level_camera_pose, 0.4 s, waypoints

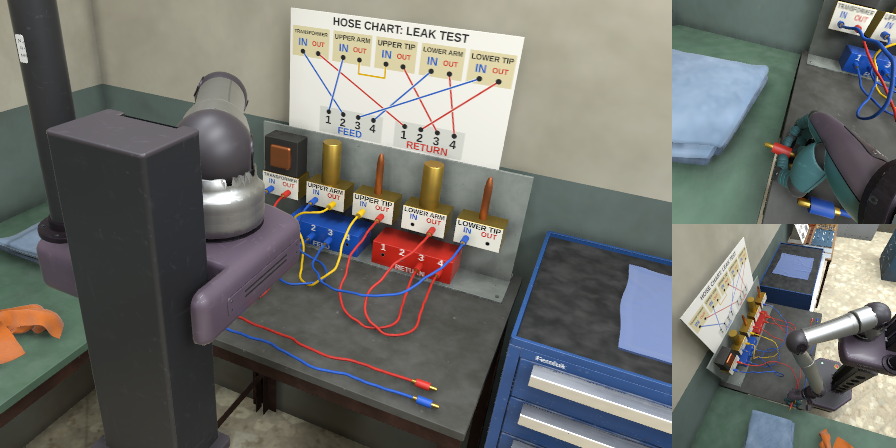R -381 805 1150, -38 90 23, 53 1 85, 3, tips 18 33 105, 18 58 107, 7 43 72, -9 40 64, -21 39 58. Base. Camera 802, 2 47 88, 100 -5 0
R405701538462590523553501585003t500500500i500500500m500500500r500500500l500500500 B500500500

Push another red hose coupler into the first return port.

R405701538462590523553501585000t502518491i504483490m500500495r499500496l501500497
